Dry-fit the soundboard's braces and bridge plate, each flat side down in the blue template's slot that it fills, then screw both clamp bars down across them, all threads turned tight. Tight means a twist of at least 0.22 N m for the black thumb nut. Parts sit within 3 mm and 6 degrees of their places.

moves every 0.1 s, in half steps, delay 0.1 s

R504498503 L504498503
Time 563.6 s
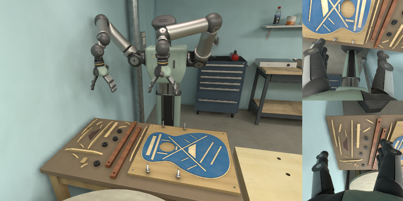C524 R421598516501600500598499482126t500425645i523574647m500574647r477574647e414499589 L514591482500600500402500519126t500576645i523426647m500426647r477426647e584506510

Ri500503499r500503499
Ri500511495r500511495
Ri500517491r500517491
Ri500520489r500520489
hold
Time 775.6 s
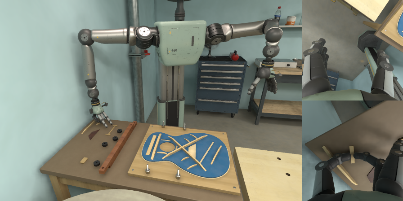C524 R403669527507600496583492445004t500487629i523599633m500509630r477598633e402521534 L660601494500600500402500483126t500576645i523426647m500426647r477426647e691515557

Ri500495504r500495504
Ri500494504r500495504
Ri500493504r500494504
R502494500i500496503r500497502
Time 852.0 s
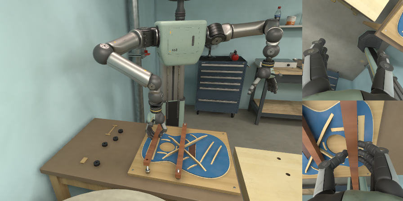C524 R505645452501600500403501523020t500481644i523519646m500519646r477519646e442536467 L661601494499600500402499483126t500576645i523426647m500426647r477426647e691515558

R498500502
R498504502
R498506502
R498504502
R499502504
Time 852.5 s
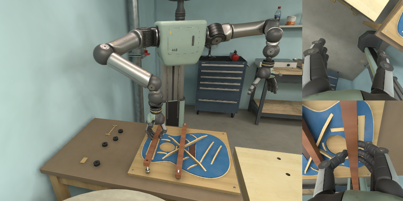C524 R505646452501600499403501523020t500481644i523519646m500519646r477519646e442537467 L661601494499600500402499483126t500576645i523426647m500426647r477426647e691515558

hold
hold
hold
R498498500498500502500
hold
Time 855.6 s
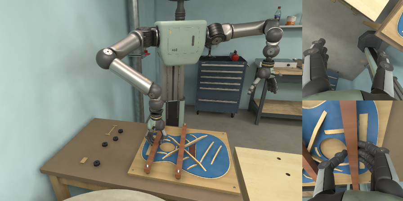C524 R505655452500600499403500523024t500478644i523520647m500520646r477520647e445542466 L661601494499600500402499483126t500576645i523426647m500426647r477426647e691515558

Rt500498500i500503500m500503500r500503500
Rt500493500i500506500m500506500r500506500
Rt500492500
Rt500494500
Rr500502500
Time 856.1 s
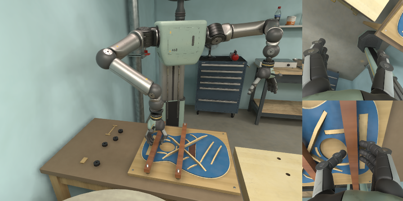C524 R505655452500600499403500523035t500473644i523526647m500526646r477526647e445542466 L661601494499600500402499483126t500576645i523426647m500426647r477426647e691515558

Rt500499501
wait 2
Rt500498501i500504501m500503501r500504501
Rt500487504i500517502m500514504r500517503
Rt500474504i500544501m500531504r500544501
Rt500462501i500567485m500540500r500567485
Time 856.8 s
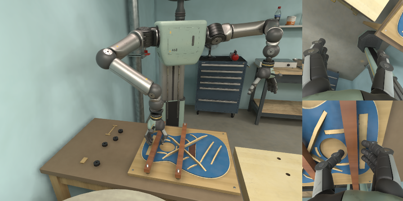C524 R505655452500600499403500523050t500466647i523535648m500534649r477535649e445542466 L661601494499600500402499483126t500576645i523426647m500426647r477426647e691515558

Rt500464497i500558481m500535496r500558481
Rt500475496r500535482
Rt500485496i500515490m500510497r500514490
Ri500507495r500506495
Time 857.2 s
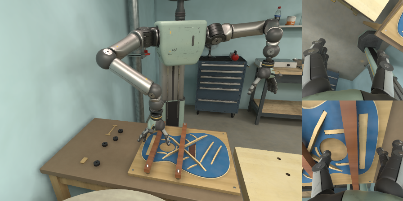C524 R505655452500600499403500523124t500430647i523598633m500572647r477598633e445542466 L661601494499600500402499483126t500576645i523426647m500426647r477426647e691515558

hold
R498494500t500502499m500496500r500502498
R496486501t500506499m500492500
R488476500500504500500t500510500m500489500
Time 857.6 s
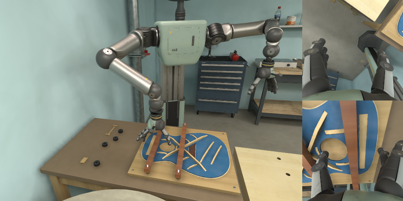C524 R505655452500600499403500523126t500427645i523602630m500572647r477602630e445542466 L661601494499600500402499483126t500576645i523426647m500426647r477426647e691515558

R477470495500510500500t500511500m500489500
R462472489500524500500t500510500m500489500
R445480483500542500500t500508500m500489500
R435490480500556500500t500506500m500489500e461486525
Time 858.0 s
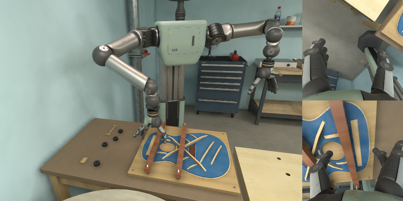C524 R499649450499600499407500536101t500439645i523601630m500558647r477602629e440538469 L661601494499600500402499483126t500576645i523426647m500426647r477426647e691515558

R433496478500560498500t500506500m500488500
R431498477500562500500t500506499m500488500
R431498477500560500500t500507499m500488500
R431500477500562500500t500508499m500488500
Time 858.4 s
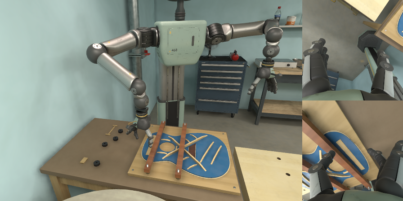C524 R483648444499600500436500577079t500446645i523601630m500543647r477602629e430536477 L661601494499600500402499483126t500576645i523426647m500426647r477426647e691515558

R433500478500560500500t500509500m500488500
R431498478500562500500t500509500m500488500
R431498476500562500500t500510500m500495500
R433500478500560500500t500509500m500495500
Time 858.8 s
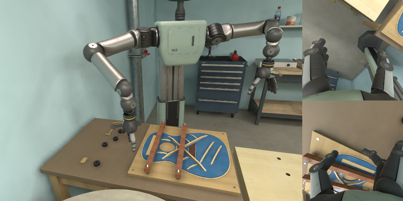C524 R470648439499600500472500596059t500454645i523601630m500531647r477602629e425536481 L661601494499600500402499483126t500576645i523426647m500426647r477426647e691515558

R431500478498560500500t500509500
R433502476498562500500t500510500
R433508478500562500500t500501500m500498500e495500507
R435514478500562500500t500509498i500499500m500485496r500498502e499502504
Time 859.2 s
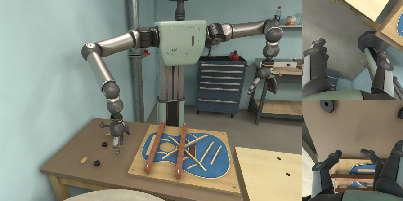C524 R456649433500600500517500598046t500464645i523601630m500528647r477602629e422537485 L660601494499600500402499483126t500576645i523426647m500426647r477426647e691515558

R435518478498560500500t500501500i500501499m500500499r500501500e500508502
R437522480498558500500t500505500m500502500
R439522479500558500500m500502501
R445522483500554500500t500504500i500504496m500504501
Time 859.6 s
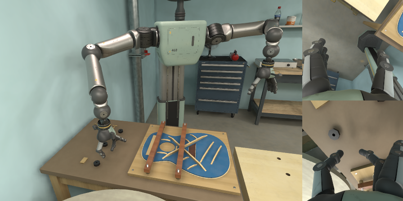C524 R442654428500600500559500581040t500467645i523600632m500525646r477602629e421538486 L660601494500600500402500483126t500576645i523426647m500426647r477426647e691515558

R452520486498548500500i500503497
R458516487498542500500i500503497
R465512490500534500500t500501500i500502498
R473510491500526500500
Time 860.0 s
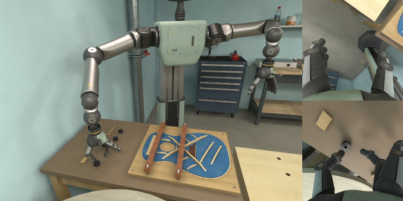C524 R431658425501600501583499556039t500470645i523600631m500527646r477601630e423542485 L660601494500600500402500483126t500576645i523426647m500426647r477426647e691515558

R479508495498518500500
R483504496498512502500
hold
hold
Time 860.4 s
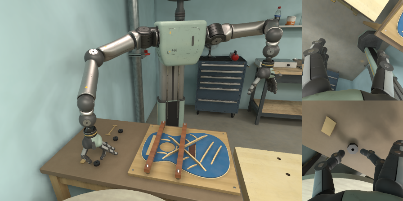C524 R427660423500600500589500545039t500470645i523599632m500528646r477601630e425544484 L660601494500600500402500483126t500576645i523426647m500426647r477426647e691515558

hold
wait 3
R502498502
hold
hold
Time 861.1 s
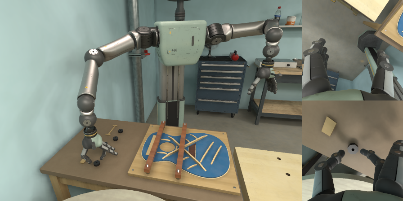C524 R427660423500600500589500545039t500470645i523599632m500528646r477601630e425544484 L660601494500600500402500483126t500576645i523426647m500426647r477426647e691515558

hold
R500506502
R500514502500502500500
R500518502
R500516502
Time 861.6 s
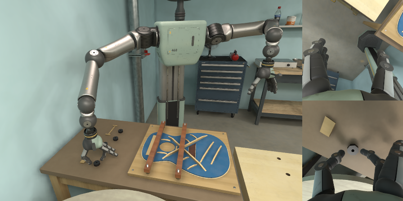C524 R427662423500600500590500544039t500470645i523599632m500528646r477601630e425545483 L660601494500600500402500483126t500576645i523426647m500426647r477426647e691515558

R500514502
R500510502498500498500
R500506502
hold
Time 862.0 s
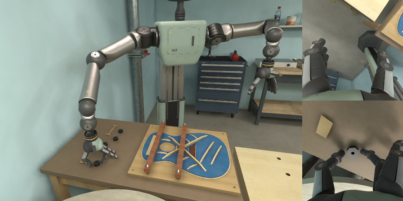C524 R427665423501600500590500544039t500470645i523599632m500528646r477601630e427547483 L660601494500600500402500483126t500576645i523426647m500426647r477426647e691515558

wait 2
Rt500503500m500497500
Rt500504500m500496500
Rt500504500m500496500
Rt500504500m500496500
Rt500504500m500496500
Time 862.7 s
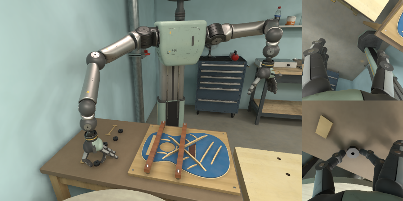C524 R427666423501600500590500544033t500474645i523599632m500524646r477601630e427547483 L660601494500600500402500483126t500576645i523426647m500426647r477426647e691515558

Rt500504500m500496500
Rt500505499m500492498r500500499
Rt500512496i500499500m500480493r500498502
Rt500520492i500496503m500470486r500495504
Ri500494504r500494505
Ri500495503m500472487r500493505
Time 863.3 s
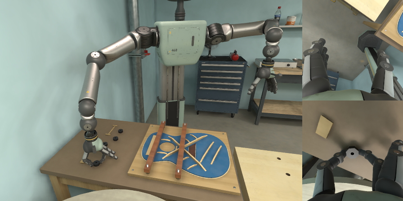C524 R427666423501600500590500544025t500477644i523594636m500520646r477597634e427547483 L660601494500600500402500483126t500576645i523426647m500426647r477426647e691515558

Rt500519493i500497502m500473488r500494505
Rr500494504
Rr500494504
hold
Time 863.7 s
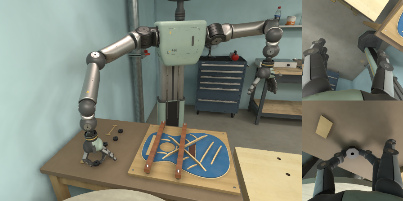C524 R427666423501600500590500544025t500477644i523587641m500520646r477591639e427547483 L660601494500600500402500483126t500576645i523426647m500426647r477426647e691515558

R502490502i500502498r500496502
R506480501
R516466498500490500500r500498501
R533454494500472500500r500496502
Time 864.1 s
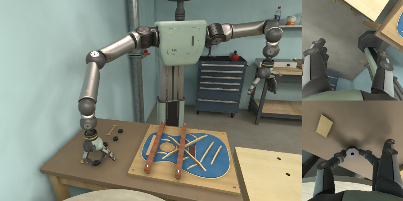C524 R428664423501600499590500544025t500477644i523585643m500520646r477585642e426546483 L660601494500600500402500483126t500576645i523426647m500426647r477426647e691515558

R547442488500454500500
R557438487500438500500
R563438486500430500500m500473489r500497501e509462479
R569444485500426500500e515466476
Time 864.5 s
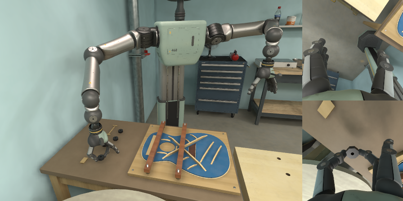C524 R437653420501600499571500570025t500477644i523584643m500520646r477582643e425540482 L660601494500600500402500483126t500576645i523426647m500426647r477426647e691515558

R574458483500428502500t500518494r500497501
R580474482500428502500
R582486480500428500500t500517494m500474489r500498501
R584494479500428500500t500516494m500475489
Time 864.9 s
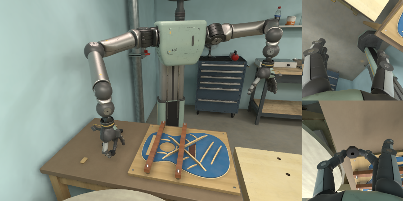C524 R455643416500600499517501599025t500478644i523584643m500521646r477579645e431534475 L660601494500600500402500483126t500576645i523426647m500426647r477426647e691515558

R588498479500426500500t500515495m500476490
R584498479500428500500m500477491
R586498479500428500500
R586498479500428500500
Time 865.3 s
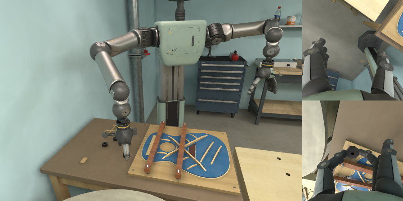C524 R472643411500600500469501595025t500478644i523584643m500521646r477578645e439534468 L661601494500600500402500483126t500576645i523426647m500426647r477426647e691515558

R586498479500426500500t500514495
R586498479500426500500m500478491e578490462
R584498479500428500500e582490463
R586496479498428500500
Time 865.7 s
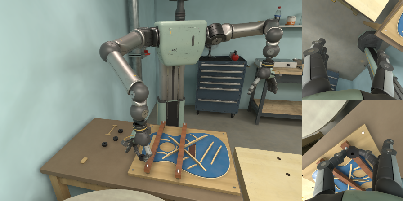C524 R490643407500600500424500565025t500477644i523584643m500521646r477578645e454533460 L661601494500600500402500483126t500576645i523426647m500426647r477426647e691515558

R584496479498428500500
R584498479500426500500
R582498480500430500500
R574500481498436500500
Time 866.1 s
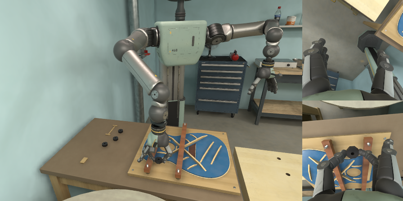C524 R511643401500600500400500509025t500477644i523584643m500521646r477578645e476531454 L661601494499600500402499483126t500576645i523426647m500426647r477426647e691515558

R566504484498442498500
R553508487500452498500
R541512491500462500500
R530512494498476500500
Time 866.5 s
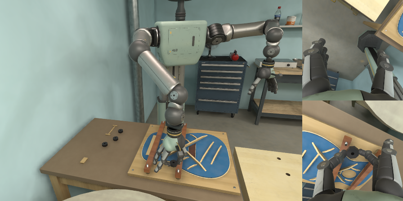C524 R524644398501600500404501472025t500477644i523584643m500521646r477578645e488532453 L661601494499600500402499483126t500576645i523426647m500426647r477426647e691515558

R518510498498486500500
hold
hold
hold
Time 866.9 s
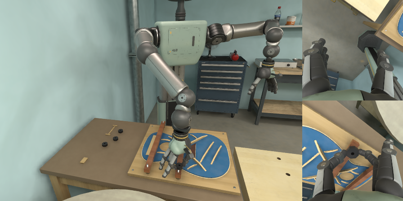C524 R529647397500600500408500460025t500477644i523584643m500521646r477578645e495534453 L661601494499600500402499483126t500576645i523426647m500426647r477426647e691515558

hold
hold
R494500503
hold
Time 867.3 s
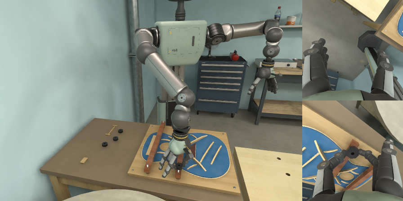C524 R529647397500600499408500461025t500477644i523584643m500521646r477578645e494534453 L661601494499600500402499483126t500576645i523426647m500426647r477426647e691515558

hold
hold
R497500504500456500500
R497502504500420500500
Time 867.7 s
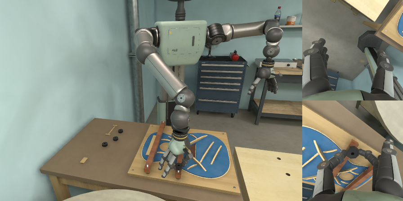C524 R528647397500600499409500458025t500477644i523584643m500521646r477578645e494535453 L661601494499600500402499483126t500576645i523426647m500426647r477426647e691515558

R499500504500440500500
R499498504500478500500
R499500504
R496502502
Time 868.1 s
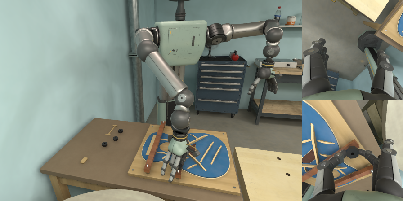C524 R528647397500600500430500429025t500477644i523584643m500521646r477578645e495532453 L661601494499600500402499483126t500576645i523426647m500426647r477426647e691515558

R496504502
R496504502
R498504502
R498506502
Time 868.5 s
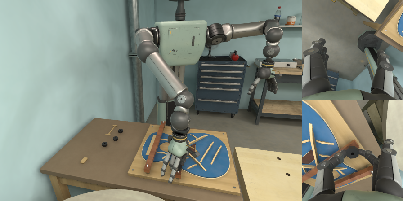C524 R528649397500600500430500429025t500477644i523584643m500521646r477578645e496533453 L661601494499600500402499483126t500576645i523426647m500426647r477426647e691515558

R498506502
R496506502
R496504502
hold
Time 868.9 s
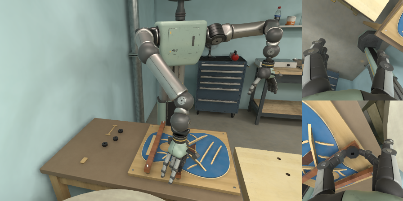C524 R528650397500600500430500429025t500477644i523584643m500521646r477578645e496534453 L661601494499600500402499483126t500576645i523426647m500426647r477426647e691515558

hold
R498498502
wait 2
R498498502500516500500
R497498504500536500500
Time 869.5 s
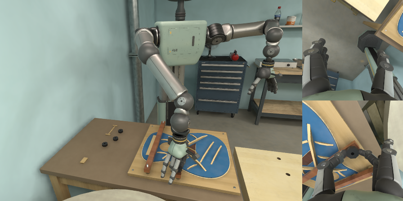C524 R528651397500600500429500430025t500477644i523584643m500521646r477578645e496535453 L661601494499600500402499483126t500576645i523426647m500426647r477426647e691515558

R497498504500566500500
R497500504500594500500
R497500504500606500500
R495500507500610498500
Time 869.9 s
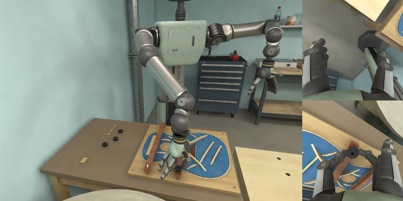C524 R528651397500600500401500487025t500477644i523584643m500521646r477578645e496539454 L661601494499600500402499483126t500576645i523426647m500426647r477426647e691515558

R495500507500608498500
R495500507500606500500
R497500506500608500500t500515495m500477491
R497500506500608500500
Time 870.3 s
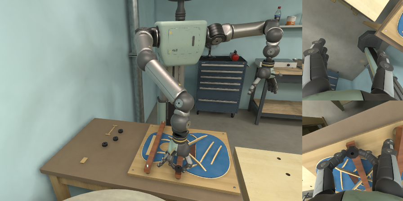C524 R528651397500600500417500555025t500477644i523584643m500520646r477578645e494543455 L661601494499600500402499483126t500576645i523426647m500426647r477426647e691515558

R495500507500608500500t500516494m500476490
R495502507500610500500
R495500507500608500500
R495500507500606500500
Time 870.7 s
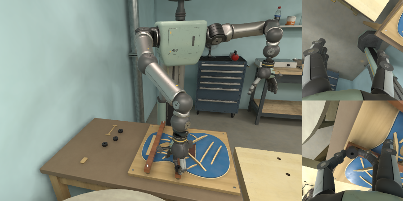C524 R528651397500600500492500600025t500477644i523584643m500520646r477578645e495548456 L661601494499600500402499483126t500576645i523426647m500426647r477426647e691515558

R495502507500608500500t500516495m500478491
R497500506500610500500
R495500507500608500500
R495500507500608500500
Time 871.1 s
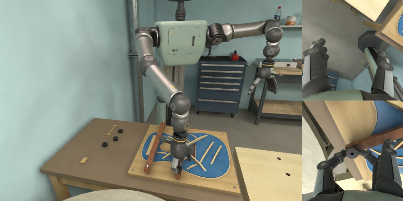C524 R528650397500600500559500581025t500477645i523584643m500520646r477578645e496550457 L661601494499600500402499483126t500576645i523426647m500426647r477426647e691515558

R495500507500610500500
R495500507500610500500
R495500509500608500500
R495500509500606500500
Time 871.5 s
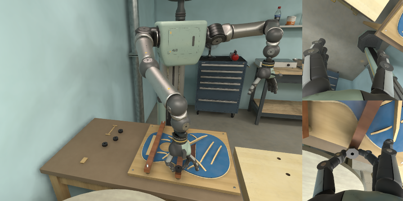C524 R528650397500600500599500513025t500477644i523584643m500520646r477578645e496553458 L661601494499600500402499483126t500576645i523426647m500426647r477426647e691515558

R497500508500606500500
R497500508500608500500
R497500508500608500500
R497500508500608500500
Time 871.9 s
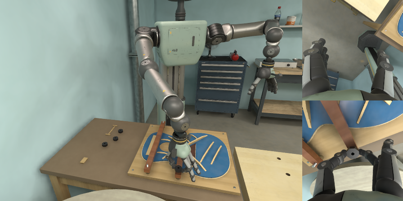C524 R528650396500600500578500437025t500478644i523584643m500521646r477578645e496555458 L661601494499600500402499483126t500576645i523426647m500426647r477426647e691515558

R497502508500606500500
R497502508500608500500t500513495m500477491
R497502508500608500500
R497502508500602500500
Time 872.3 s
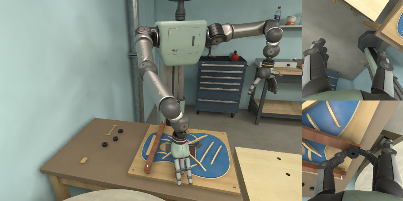C524 R528650396501600500508500400025t500479644i523584643m500522646r477578645e495557459 L661601494499600500402499483126t500576645i523426647m500426647r477426647e691515558

R497502508502562500500m500475491
R497502508502522500500t500514495m500472489
R497502508500504500500
hold
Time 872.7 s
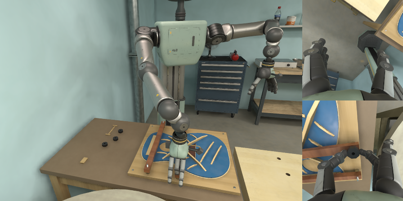C524 R528650396501600500470500405025t500479644i523584643m500522646r477578645e495558460 L661601494499600500402499483126t500576645i523426647m500426647r477426647e691515558

hold
R497500504t500511497i500504498m500479493
R496500502t500504499i500501499m500492498
R496498502t500500499i500499500m500501500
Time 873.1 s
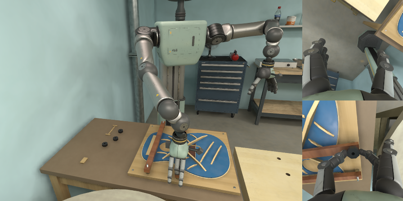C524 R528650396501600500470500405025t500479644i523585643m500522646r477578645e495558460 L661601494499600500402499483126t500576645i523426647m500426647r477426647e691515558

R496498502500494500500t500500499i500499501
R496500502500484500500t500499500i500497502m500501500
R498498500500470500500t500499500
R498496500498442500500t500496500i500502499m500503500r500505498
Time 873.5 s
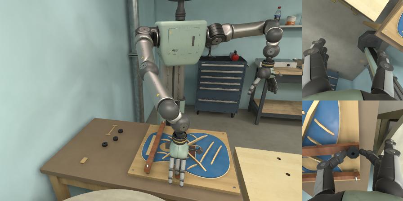C524 R528651396500600501478501403029t500477644i523584643m500524646r477578645e496558459 L661601494499600500402499483126t500576645i523426647m500426647r477426647e691515558

R498496502498414500500t500495500i500505497m500504500
R497496504500400500500t500496500i500505497m500503500r500504498
R499496504500396498500m500501500
R497496504500398498500i500508495r500509494
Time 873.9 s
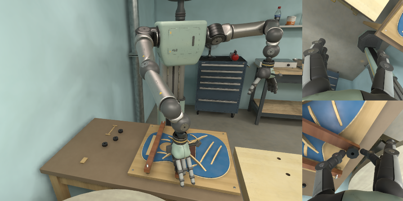C524 R528651396500600500549500413037t500472644i523587641m500527646r477582643e497556459 L661601494499600500402499483126t500576645i523426647m500426647r477426647e691515558

R496496502500398500500i500506496r500514492
R497496504500398500500i500511492r500515490
R499498506500398500500i500507494r500512491
R497498504500398500500i500505496r500505496
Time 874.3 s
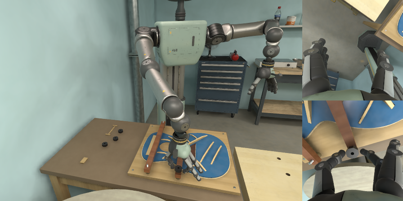C524 R528651396500600500596500471038t500472644i523595635m500527646r477596635e497554458 L661601494499600500402499483126t500576645i523426647m500426647r477426647e691515558

R497496504500398500500i500504497r500503497
R495498505500396500500
R495498505500398500500r500505496
R497498504500396500500i500504497
